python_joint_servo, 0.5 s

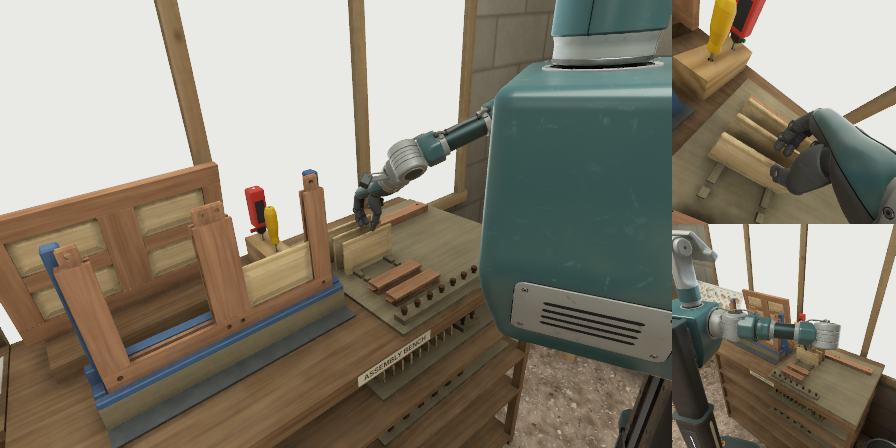R joints 81 89 -107 115 33 -48 79, 467 -421 134, 8 -3 -100, 91 -41 8, 18, tips 15 30 124, 24 63 126, 6 63 125, -10 40 66, -22 39 59. Torso joints 761. Base. Camera 69 388 567, 47 -77 -43, -87 -49 -8
arm.servo_j([1.412, 1.557, -1.867, 2.012, 0.569, -0.839, 1.375])
arm.gripper.move(0.018)
arm.move_thumb(0.015, 0.030, 0.124)
arm.move_index(0.024, 0.063, 0.126)
arm.move_middle(0.006, 0.063, 0.125)
arm.move_ring(-0.010, 0.040, 0.066)
arm.move_little(-0.022, 0.039, 0.059)
torso.move(0.761)
base.move(0.000, 0.000, 0.000)

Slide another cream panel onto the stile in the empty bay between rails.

arm.servo_j([1.390, 1.538, -1.877, 1.986, 0.542, -0.810, 1.398])
arm.move_thumb(0.015, 0.030, 0.125)
arm.move_middle(0.006, 0.064, 0.125)
arm.move_little(-0.021, 0.039, 0.059)
